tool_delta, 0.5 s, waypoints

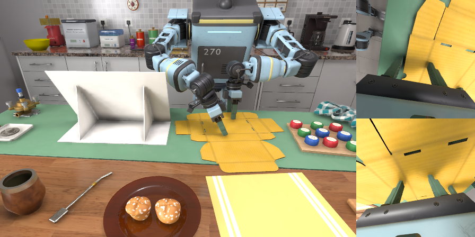R 180 424 767, 44 90 2, -5 0 100, 64. L 249 426 911, 0 100 -8, 6 -8 -99, 64. Base. Camera 442, 0 44 90, 100 0 0

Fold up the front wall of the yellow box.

R508504517500502500501 L500520491500500501500
